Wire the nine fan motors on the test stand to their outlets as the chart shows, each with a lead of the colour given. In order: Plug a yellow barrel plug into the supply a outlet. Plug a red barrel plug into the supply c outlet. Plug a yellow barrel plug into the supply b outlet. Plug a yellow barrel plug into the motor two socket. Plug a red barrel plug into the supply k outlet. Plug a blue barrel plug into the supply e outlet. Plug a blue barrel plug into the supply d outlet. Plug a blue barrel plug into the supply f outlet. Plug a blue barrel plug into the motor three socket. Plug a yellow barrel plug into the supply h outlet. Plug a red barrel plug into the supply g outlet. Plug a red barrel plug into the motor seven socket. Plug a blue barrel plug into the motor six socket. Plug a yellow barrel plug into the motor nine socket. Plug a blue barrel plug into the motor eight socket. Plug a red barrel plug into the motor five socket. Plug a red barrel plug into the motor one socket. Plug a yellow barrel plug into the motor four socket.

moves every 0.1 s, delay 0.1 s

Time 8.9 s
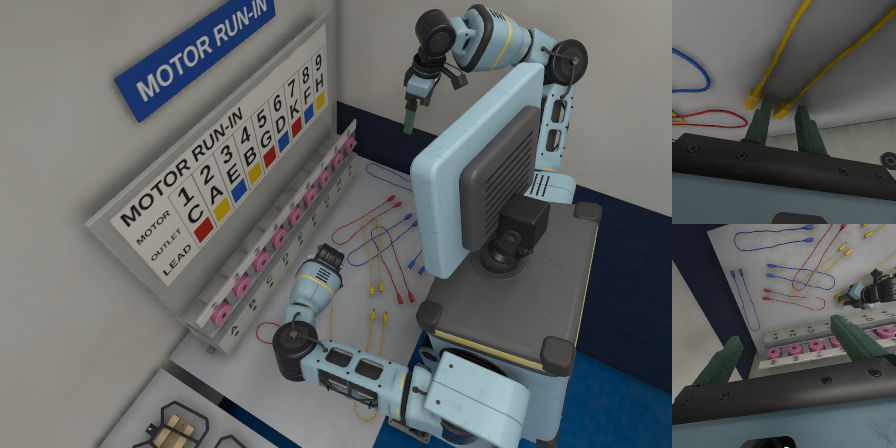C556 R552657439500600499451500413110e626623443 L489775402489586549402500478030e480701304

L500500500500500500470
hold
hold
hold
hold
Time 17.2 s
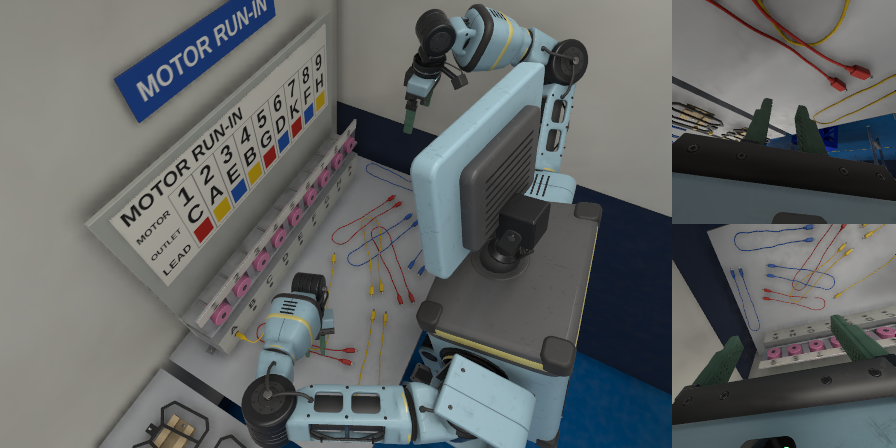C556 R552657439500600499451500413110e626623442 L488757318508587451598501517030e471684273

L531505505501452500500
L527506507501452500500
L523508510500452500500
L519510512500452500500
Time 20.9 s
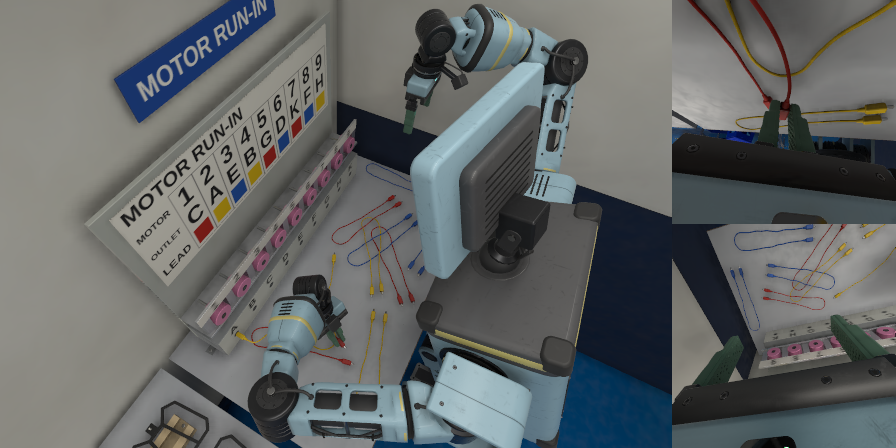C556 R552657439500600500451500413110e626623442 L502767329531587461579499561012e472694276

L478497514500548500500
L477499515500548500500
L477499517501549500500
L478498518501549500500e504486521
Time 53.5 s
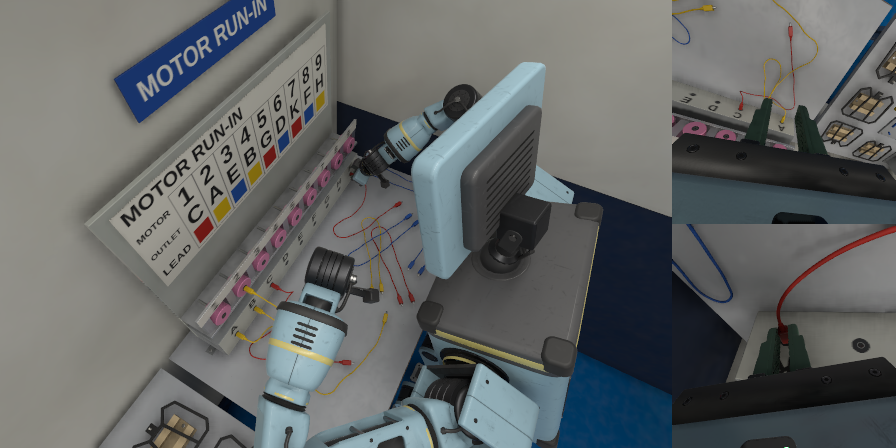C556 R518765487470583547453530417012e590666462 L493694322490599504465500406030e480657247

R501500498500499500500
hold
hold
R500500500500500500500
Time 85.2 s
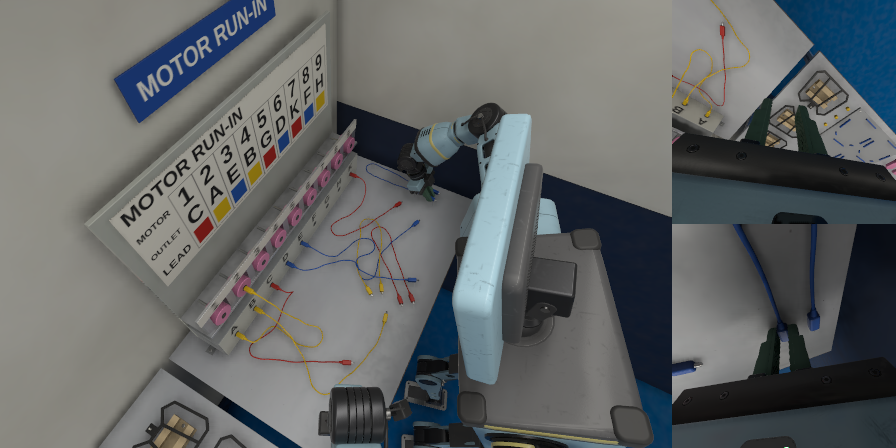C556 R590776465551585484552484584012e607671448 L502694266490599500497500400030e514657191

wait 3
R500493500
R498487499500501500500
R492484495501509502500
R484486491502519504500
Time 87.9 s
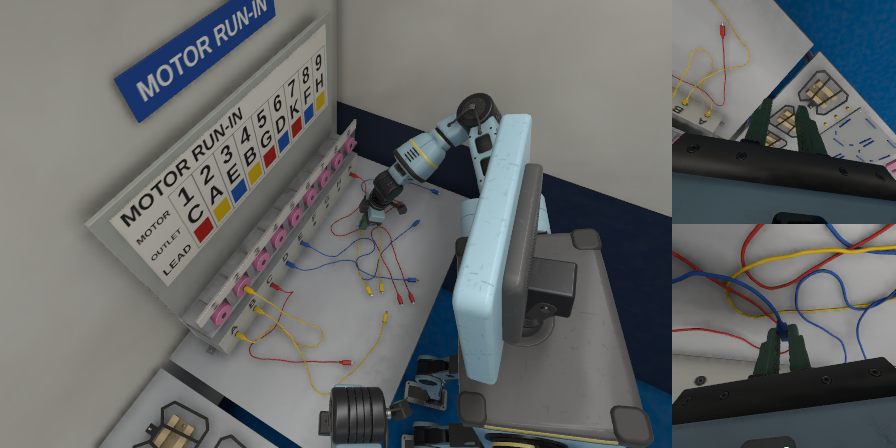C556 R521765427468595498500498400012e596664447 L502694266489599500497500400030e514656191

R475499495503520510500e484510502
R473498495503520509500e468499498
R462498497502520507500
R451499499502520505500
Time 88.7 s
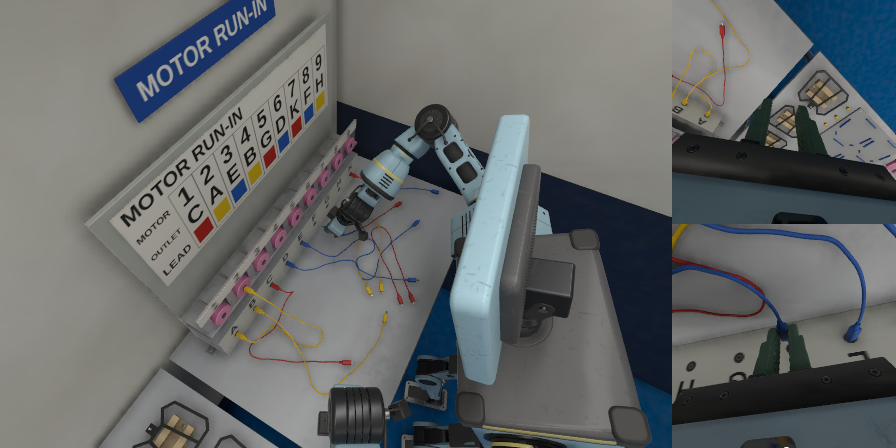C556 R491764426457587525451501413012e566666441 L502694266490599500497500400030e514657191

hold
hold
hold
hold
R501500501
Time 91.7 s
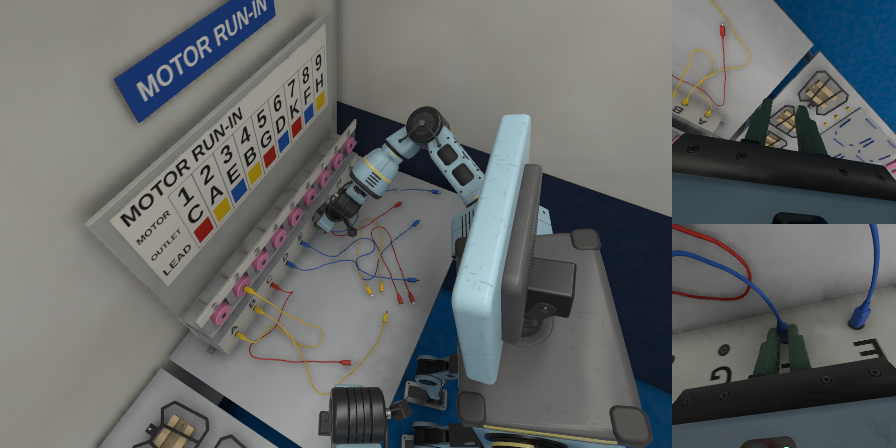C556 R485765430457587525451500413012e561666438 L502694266490599500497500400030e514657191

hold
hold
R501500499500500500518
hold
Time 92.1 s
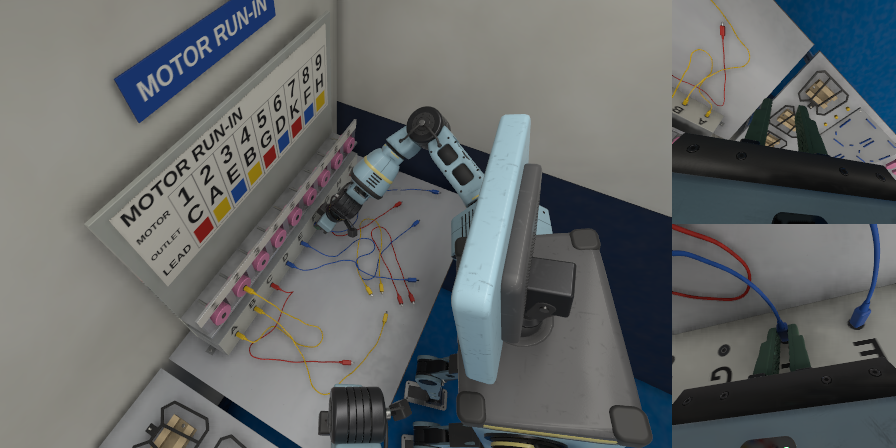C556 R485765430456586525451500413012e562666439 L502694266490599500497500400030e514657191

hold
hold
R501499500
R505491498
R511484494
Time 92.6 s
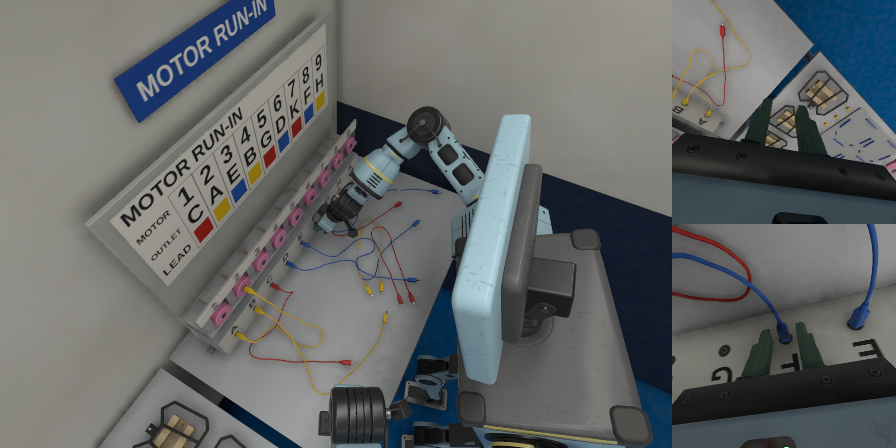C556 R485764429456586525451500413030e562666439 L502694266490599500497500400030e514657191

R520484489500497500500
R530489483500492499500
R541492476499480495500
R548495470498469491500
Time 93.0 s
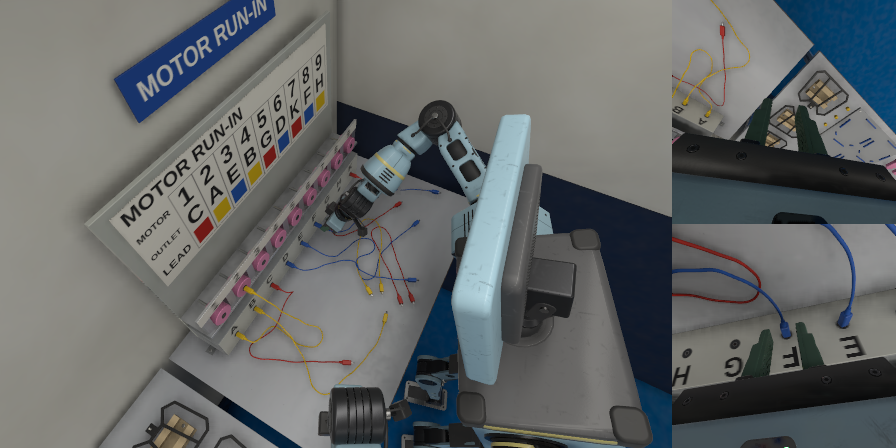C556 R493758424455586522456500410030e571664442 L502694266490599500497500400030e514657191

R545497470498464487500
R537499475499463484500e503469492
R530499481501463484500
R526499484503462485500
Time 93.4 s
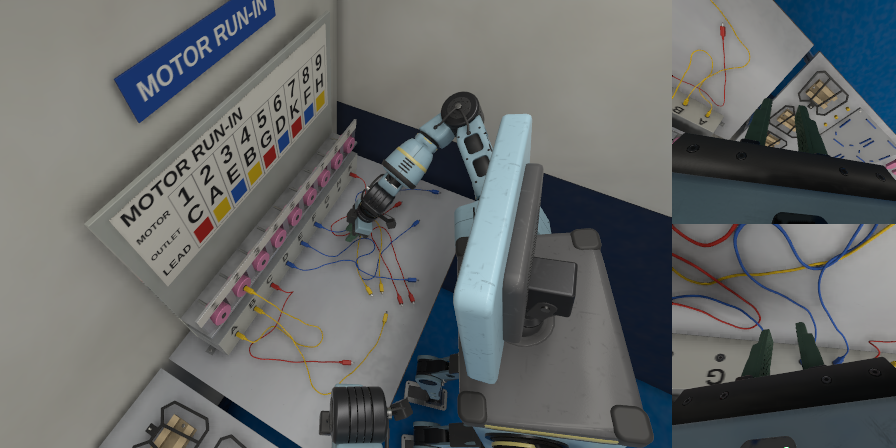C556 R512757412466594500504501400030e583658444 L502694267489599500497500400030e514657191

R523500486503460488500
R519499488503457493500
R515500489502455497500
R512501490501454499500
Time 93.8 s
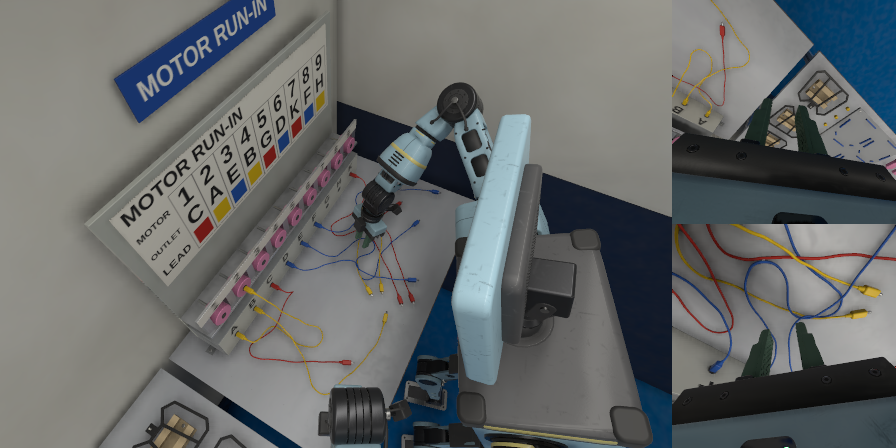C556 R522757406485598489559500419030e578649439 L502694266490599500497500400030e514657191

R511501491500454499500
R512501491500454499500
R515503489500454500500
R520503486500454500500
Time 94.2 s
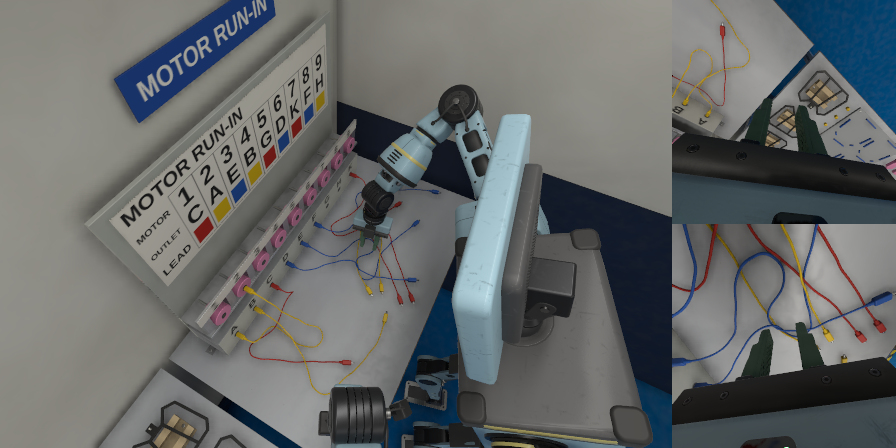C556 R527757402496599483597500475030e579652441 L502694266490599500497500400030e514657191

R524503485500454500500
R527504484499454499500e493500498
R529505482496455497500e489501497
R529505482492456494500e487505498
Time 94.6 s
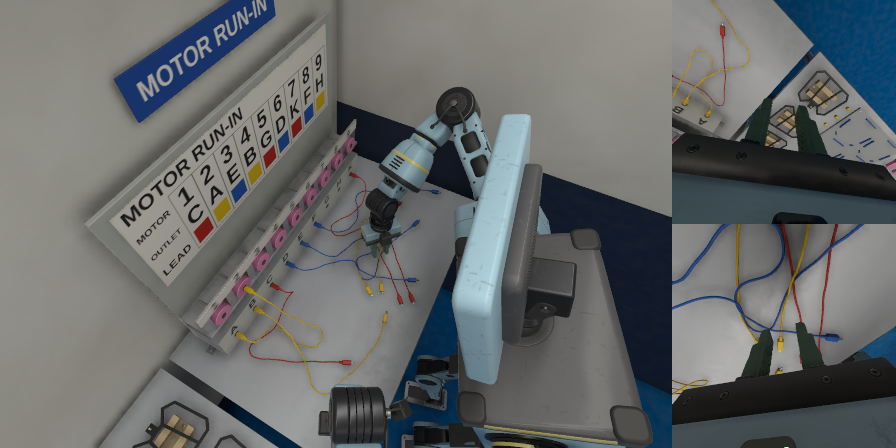C556 R537758395508598484591500541030e578654441 L502694266490599500497500400030e514657191

R529505482489457489500
R530506483489458485500
R530507485492458485500
R529509486495458487500
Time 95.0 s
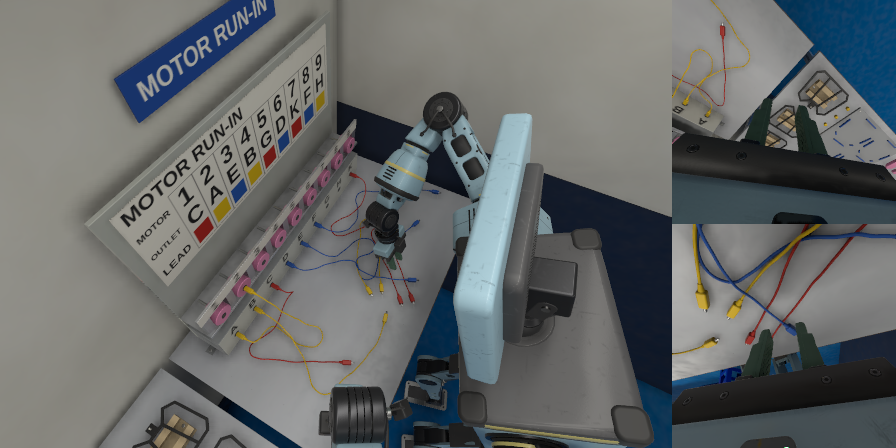C556 R550760388533593483548499588030e568656439 L502694267489599500497500400030e514657191

R526514487497466491500
R520520489499482495500e469518487
R512518493500494499500e485517494
R506510497e495509499
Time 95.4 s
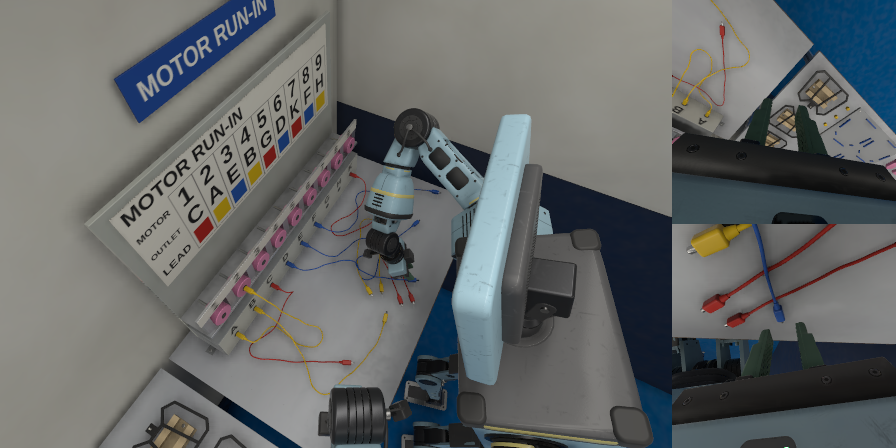C556 R561766382551586499502500600030e551661431 L502694266490599500497500400030e514657191

hold
hold
hold
hold
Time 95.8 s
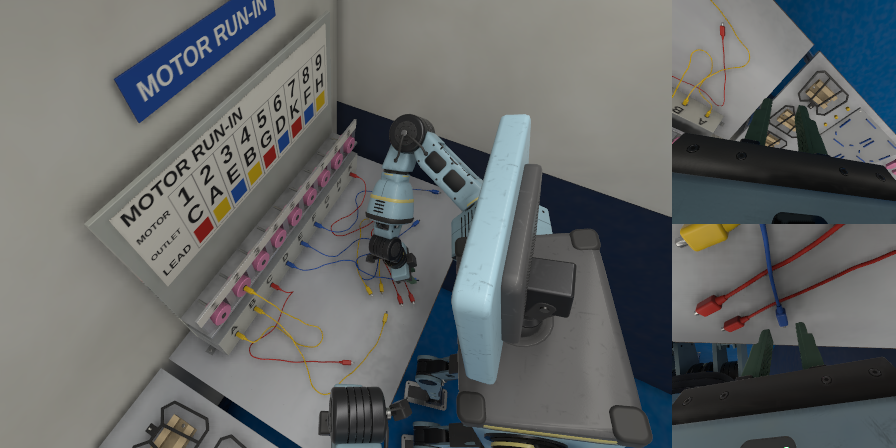C556 R562769382550587500501500600030e549664431 L502694266490599500497500400030e514657191

hold
R499500500
hold
hold
hold
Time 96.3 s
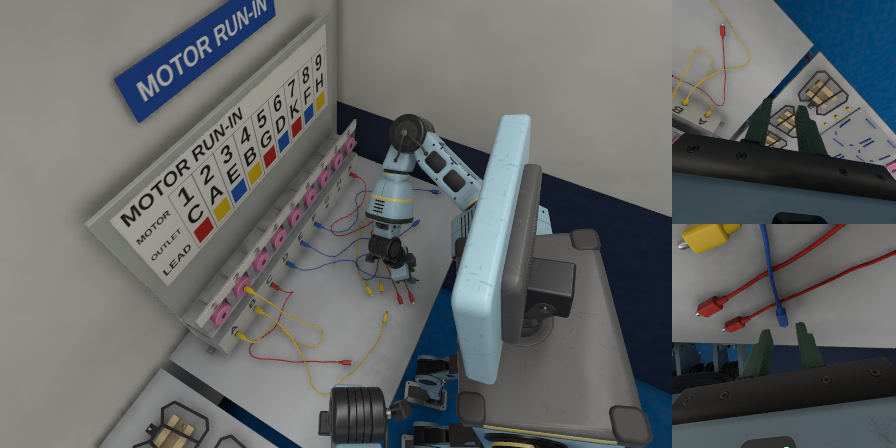C556 R562769382550587500501500600030e549664431 L502694266490599500497500400030e514657191

R501502502499502500491
R501505503499504500500
R501508502
R500509501
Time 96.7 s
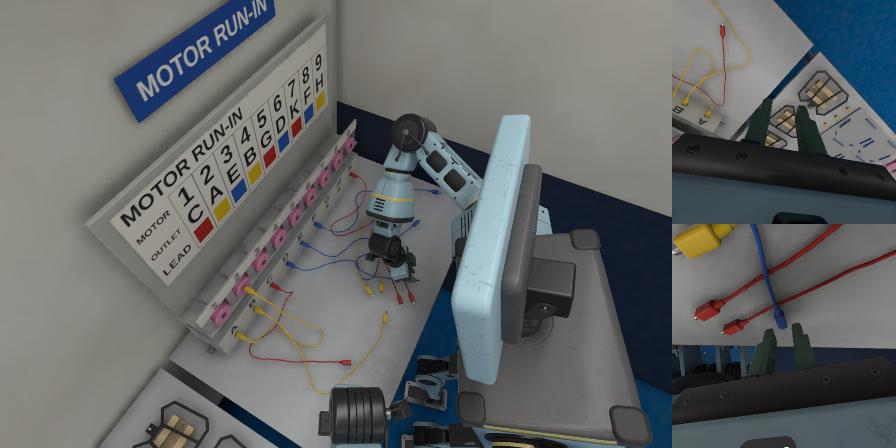C556 R562770382550586497505501600021e551664432 L502694266490599500497500400030e514657191

R500510500
R500510500
R500506500
hold
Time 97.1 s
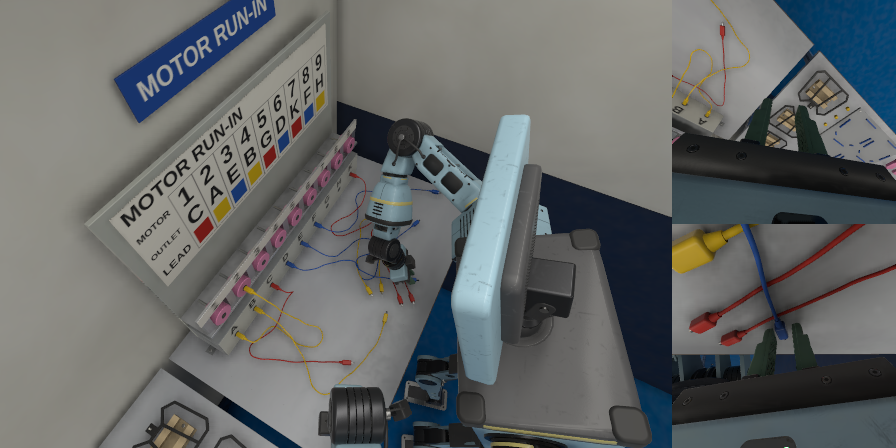C556 R562774383550586497505501600021e549667431 L502694266490599500497500400030e514657191

hold
R500500500500500500479
hold
hold
hold
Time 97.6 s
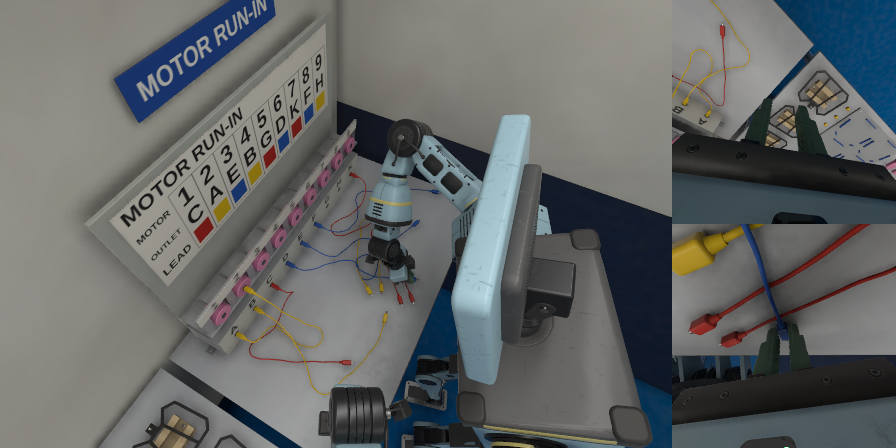C556 R562774383550586497505501600012e549668431 L502694266490599500497500400030e514657191

hold
hold
R500493500
R499486500500501500500
R494482499500508501500
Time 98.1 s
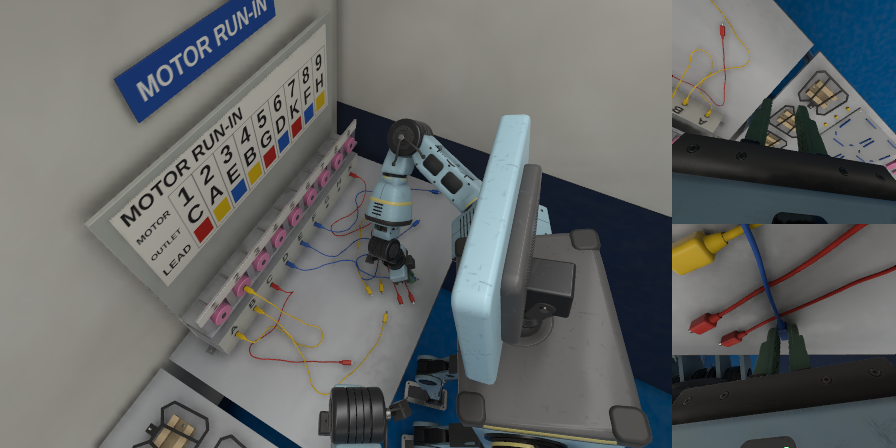C556 R562773383550586497505501600012e549667431 L502694266490599500497500400030e514657191

R487482496502518502500
R478483495505530507500
R472484494508538512500
R469485494511541513500e516479502
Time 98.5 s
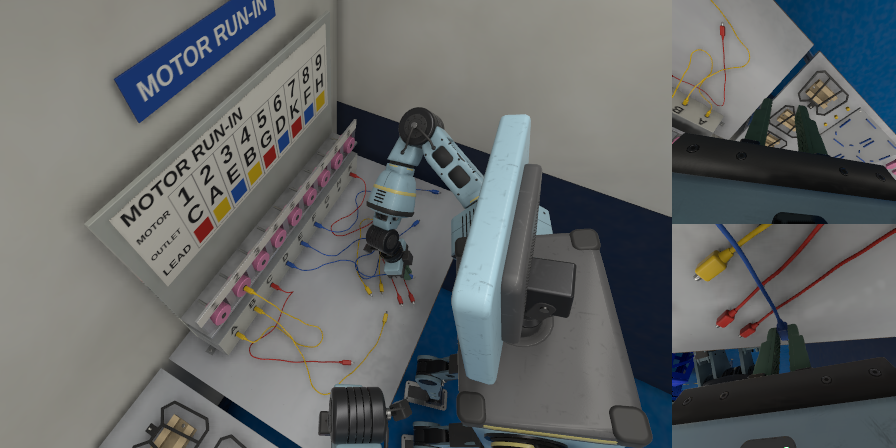C556 R557766381544589488530498595012e557662435 L502694266490599500497500400030e514657191

R467486494513540512500e502477493
R465485494513542508500
R463484493510544503500
R461482492506545499500
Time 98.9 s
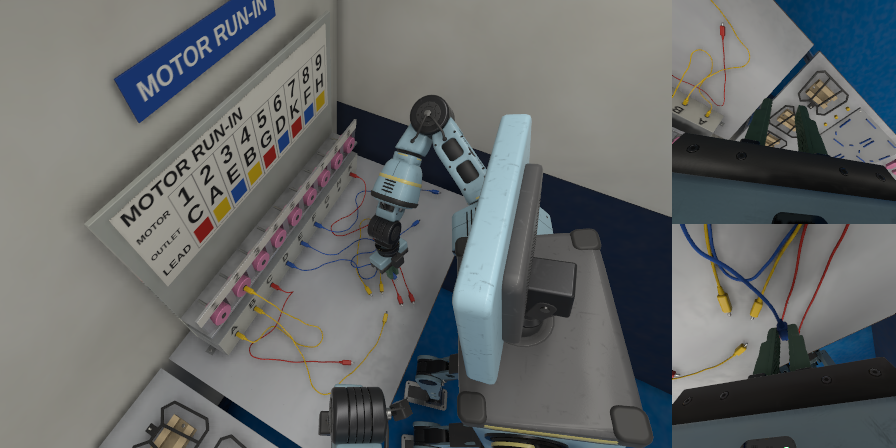C556 R543759379519597486580493560012e561653434 L502694266490599500497500400030e514657191

R461482491503546497500
R461482490501547496500e496500498
R461483489499547496500
R463483488498546496500e495501497
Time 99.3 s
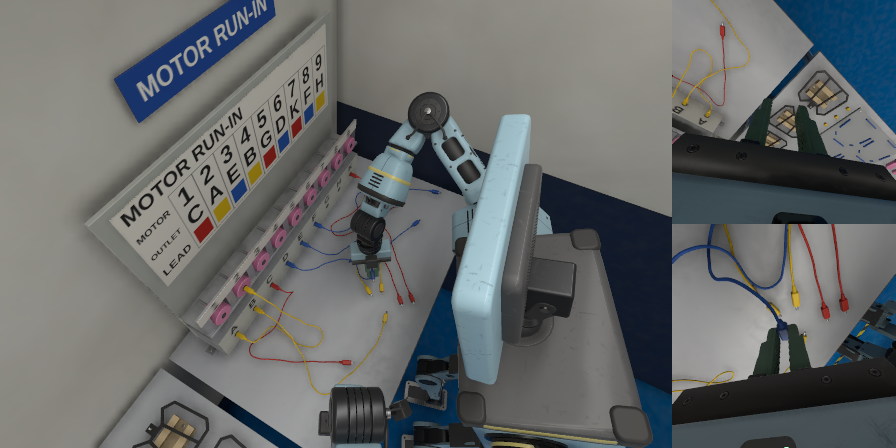C556 R526752375512598482599487495012e557649430 L502694266490599500497500400030e514657191

R464482487498546497500e495499496
R465482485498546497500e495502498
R465482485497546498500e494502497
R464484487495546501500e496497496
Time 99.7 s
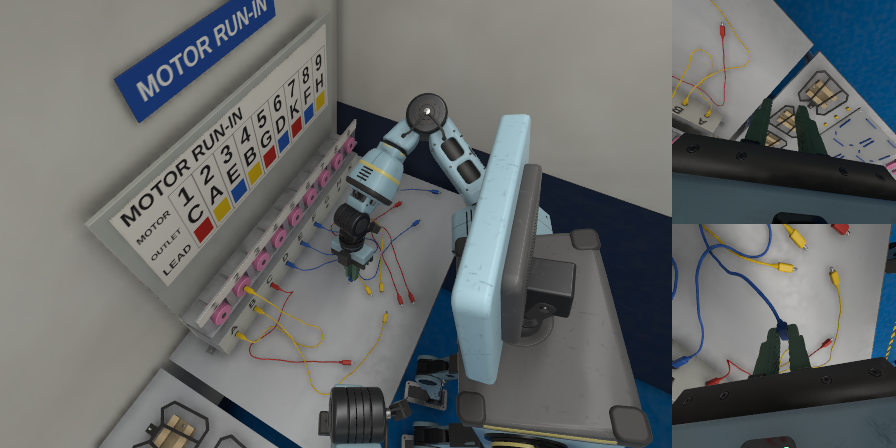C556 R510744369502597475573482434012e555649429 L502694266490599500497500400030e514657191

R463483489493545505500e498488492
R467486493493538508500
R472489496495530510500
R475490498497526510500e495485486
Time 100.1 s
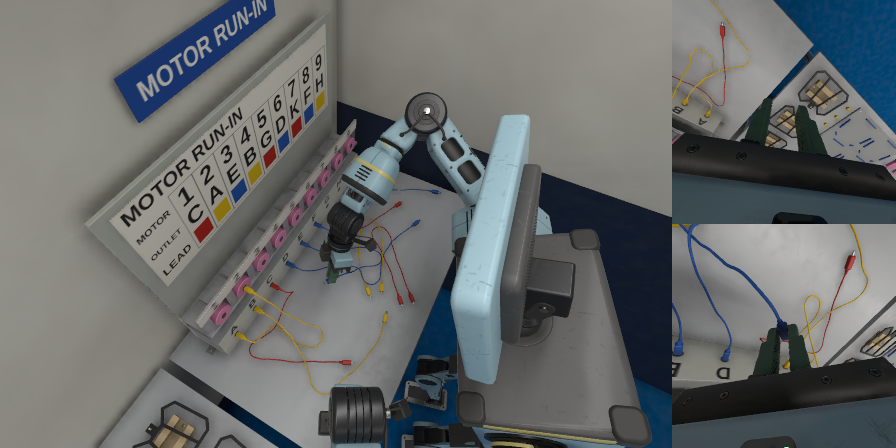C556 R495737365479594472521477405012e553645425 L502694266490599500497500400030e514657191

R475490498498526509500e494497493
R472491500498527509500e491509499
R471492501499527510500e488518502
R464488503499527510500e484523500
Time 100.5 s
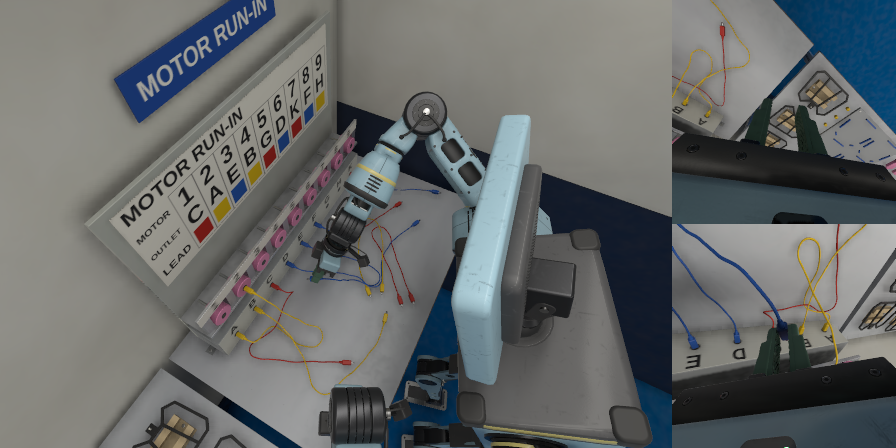C556 R484734364457589482487474404012e550643422 L502694266490599500497500400030e514657191

R453488508499527507500e478532498
R448488512500522505500e477530494
R456493513500512502500e483518492
R470496510
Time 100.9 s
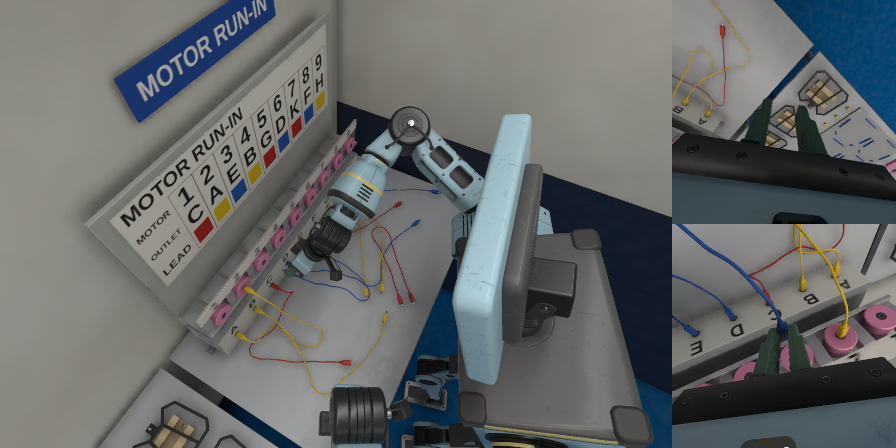C556 R465728367444583501456471415012e542654421 L502694266489599500497500400030e514657191

R485497505
hold
hold
hold
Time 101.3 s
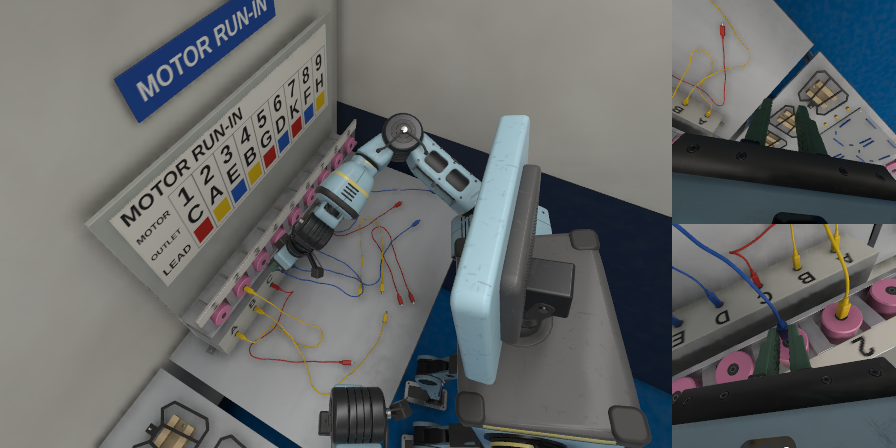C556 R457727370444583502453471417012e540656419 L502694266490599500497500400030e514657191

hold
hold
R499500500499500499500
R497500501498499497500
R495500501
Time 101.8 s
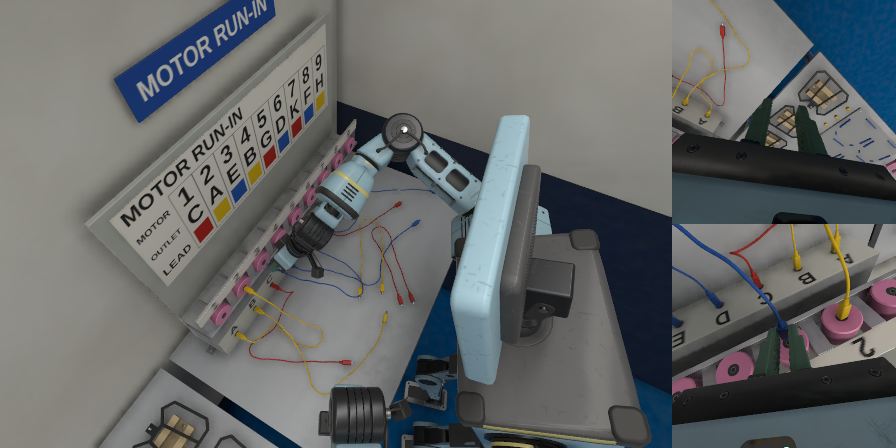C556 R457727370444583502453470417012e539656419 L502694266490599500497500400030e514657191

R495500502
R495500502
R495499502
R495499503
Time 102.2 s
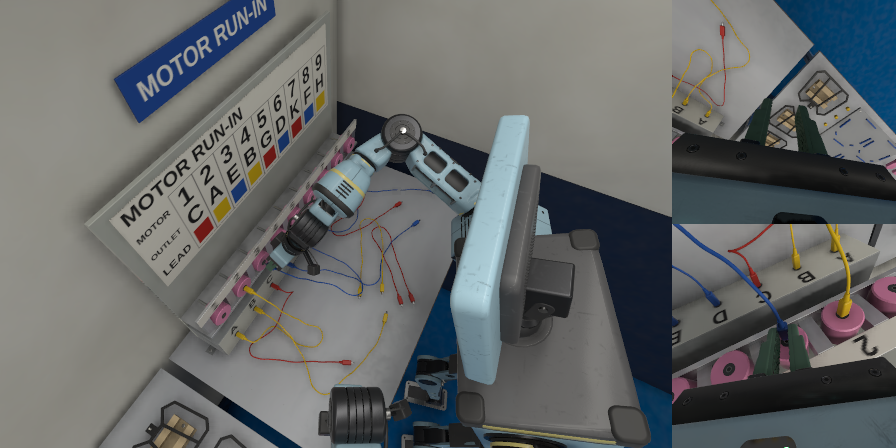C556 R455728371446584500453470417012e539656418 L502694266490599500497500400030e514657191

R494500504500500500500
R492500504
R491500504
R490500504
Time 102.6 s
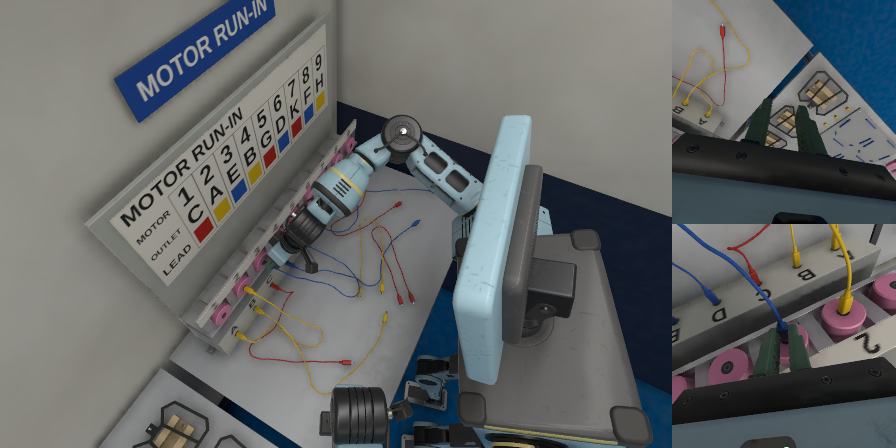C556 R454727372447585500453471417012e539656418 L502694266489599500497500400030e514657191

R489500505
R488500505
R488500506
R486500507
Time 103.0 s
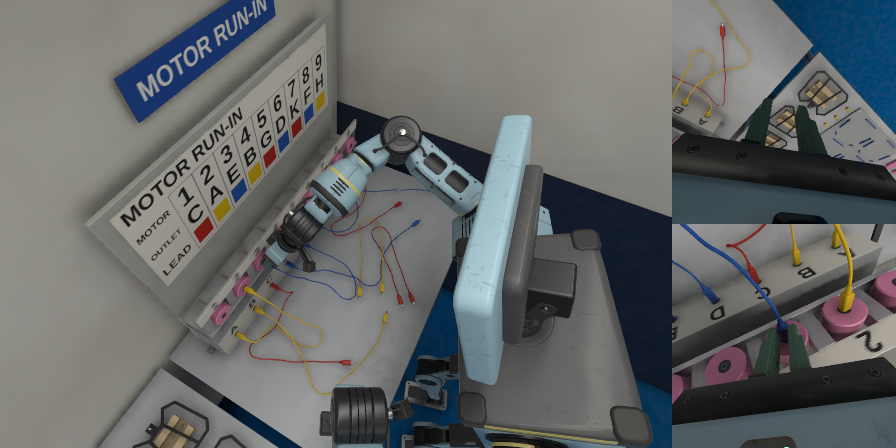C556 R453727372448586500453471417012e538657418 L502694266489599500497500400030e514657191

R498501500500500501500
hold
hold
R498501500500500501500
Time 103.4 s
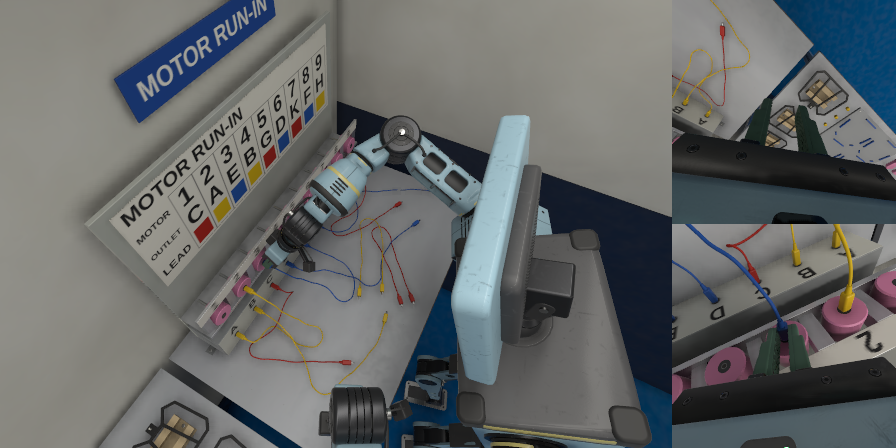C556 R453727372448586500453471417012e538656418 L502694267490599500497500400030e514657191

hold
hold
R499500500500500501500
R500500499e501505504
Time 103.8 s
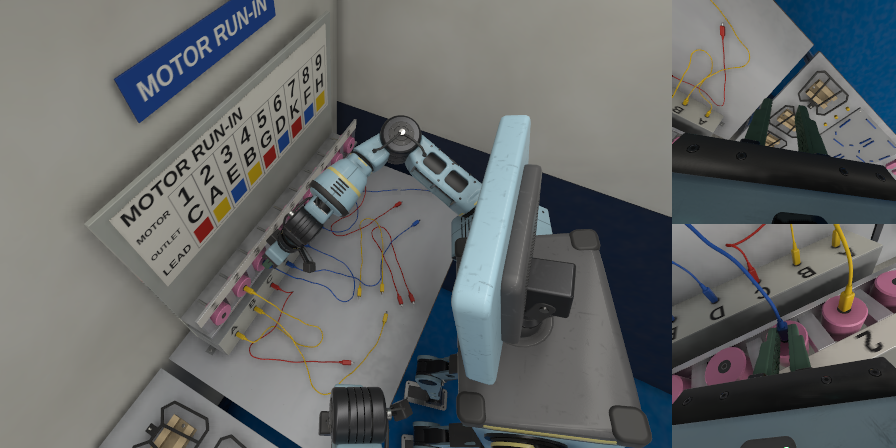C556 R453727372448585500453471417012e538657418 L502694266490599500497500400030e514657191

R500500499500500501500
hold
hold
hold
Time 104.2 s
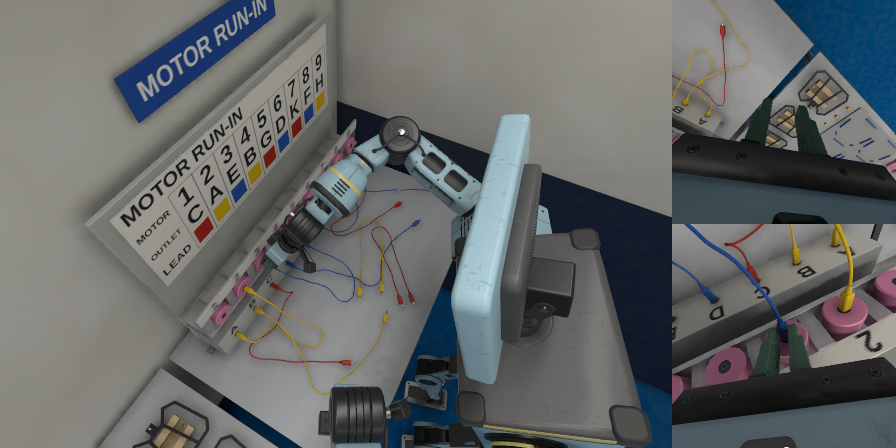C556 R453727372447585500453471417012e538658419 L502694267490599500497500400030e514657191

R500500499500500500518
hold
hold
hold
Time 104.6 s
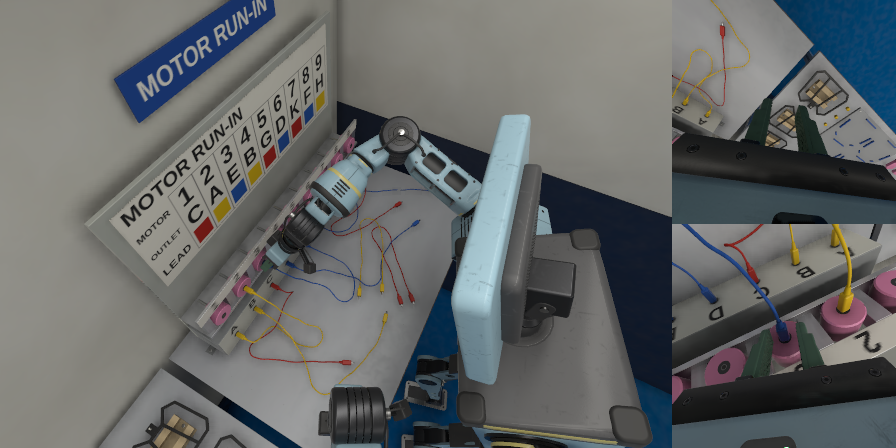C556 R453727372447585500453471417030e538658418 L502694266490599500497500400030e514657191

R503495500
R509487500
R518484496500499500500
R529487489500497499500
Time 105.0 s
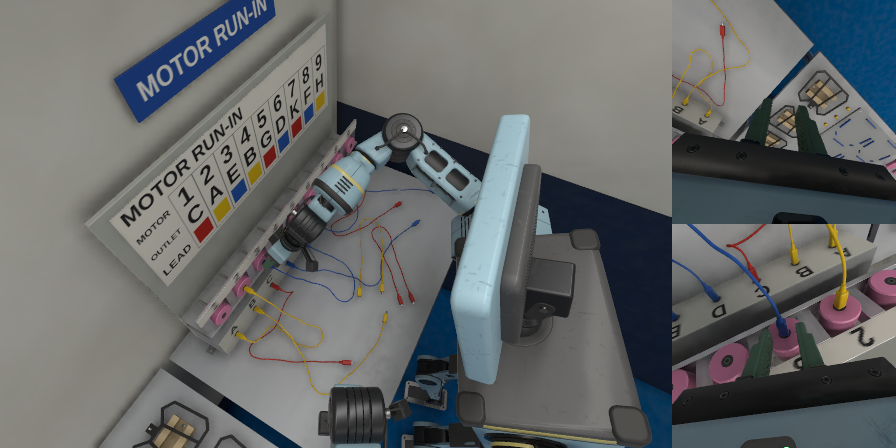C556 R455724372447585500453470417030e540656419 L502694266490599500497500400030e514657191

R541492480500489496500
R555496472500477492500e519496515
R559500472500469486500e517500515
R553503478501465481500e507505508
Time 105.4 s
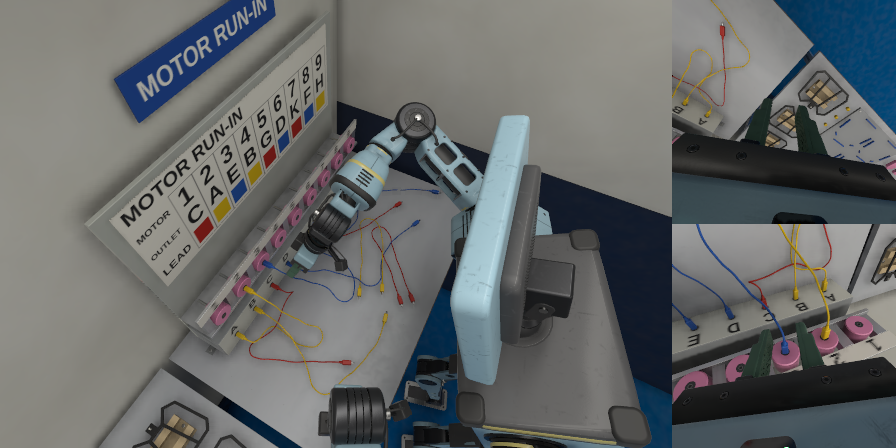C556 R475721362455589489471474408030e546652424 L502694266490599500497500400030e514657191

R546503483502461481500e501507504
R542507488505457485500e497508501
R537508493506454492500e498508502
R531509497506452498500e497509501
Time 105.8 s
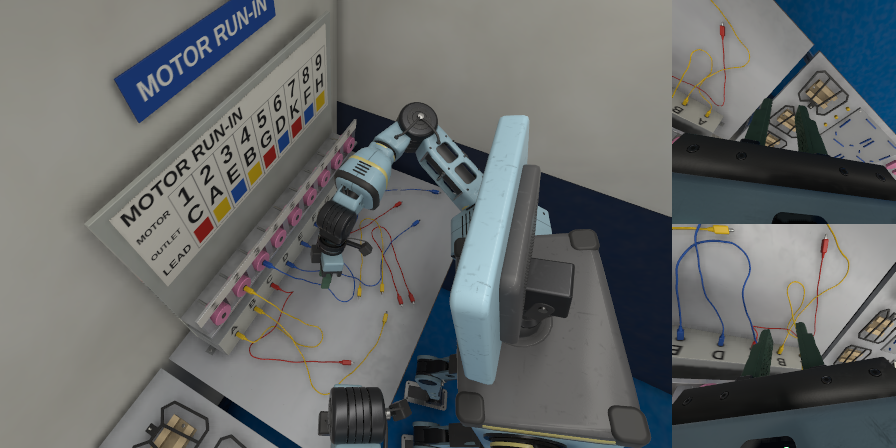C556 R494723356487597478523481405030e548655427 L502694266490599500497500400030e514657191

R526511501505452502500e500510504
R524511502504453504500e502509505
R527513500502453506500e505511508
R532511495495455509500e515515517
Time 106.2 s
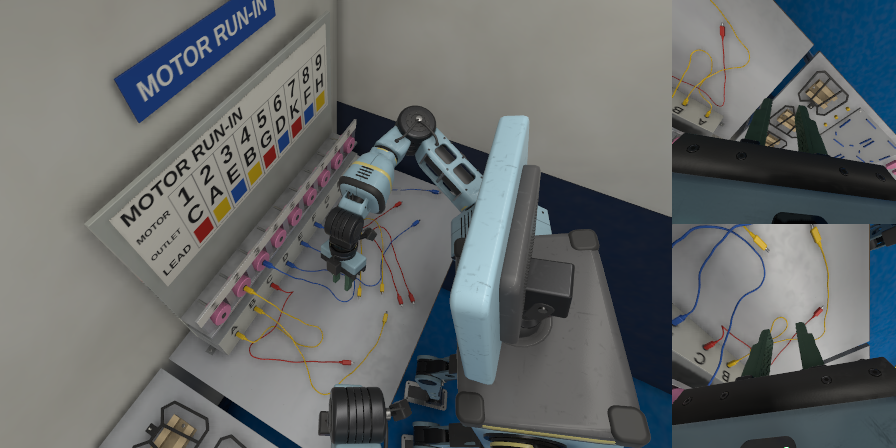C556 R506728356499598480580489441030e549659428 L502694266490599500497500400030e514657191

R536510490487457511500e523522521
R539509487480460509500e530522525
R537507487478465506500e528518520
R535507489484473503500e519507512
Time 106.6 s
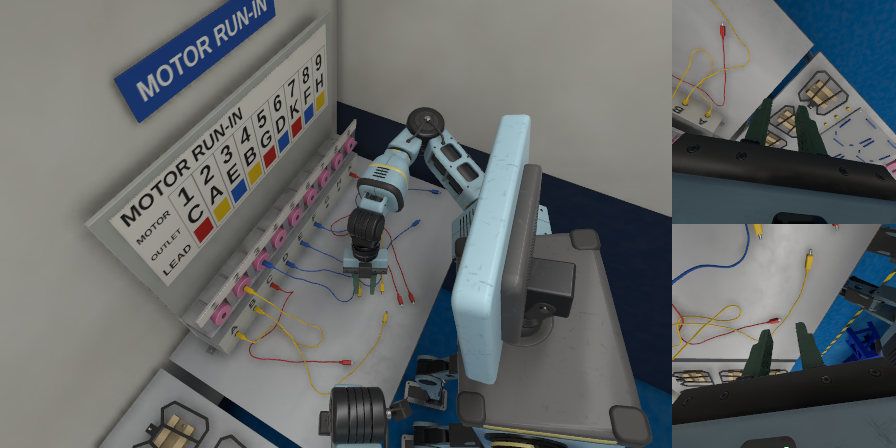C556 R521731352503592460600497501030e557666436 L502694267490599500497500400030e514657191

R528505491492482502500e509501505
R515502495497491501500
R505501498
hold
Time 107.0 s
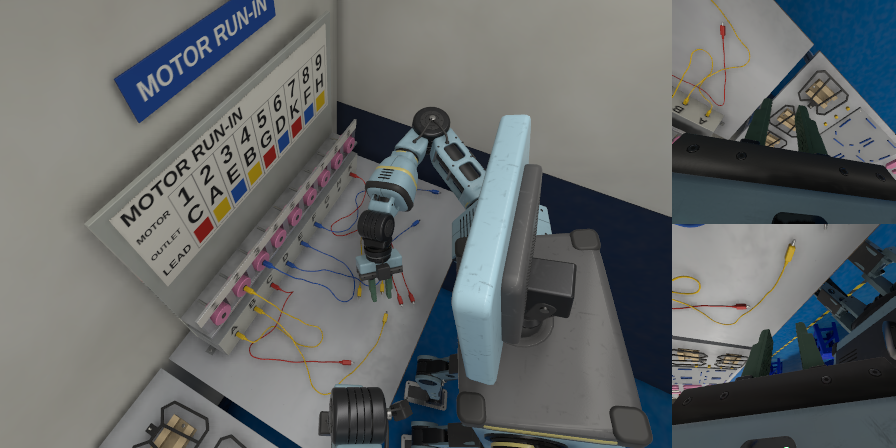C556 R531733349511587452597501524030e562668440 L502694266489599500497500400030e514657191

hold
B501500498
B503500488
B508499472
